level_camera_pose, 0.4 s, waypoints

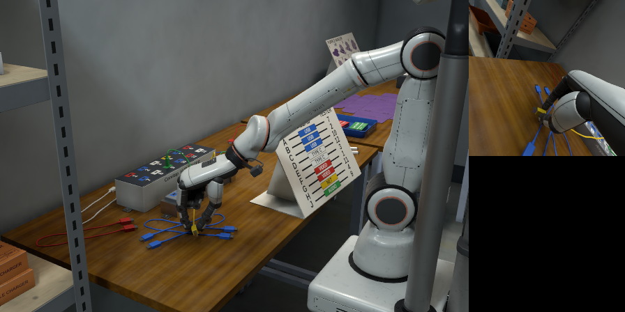R -100 633 1176, -16 99 -1, -99 -16 -4, 1, tips 21 50 176, 23 82 178, 9 63 97, -14 59 86, -30 57 78. Base. Camera 1560, 0 36 93, 100 -1 0
R475658544484599499401484496001t500500500i500500500m500500500r500500500l500500500 B500500500

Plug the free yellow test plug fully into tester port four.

R475661540475597495404475488000t500507498i501493498
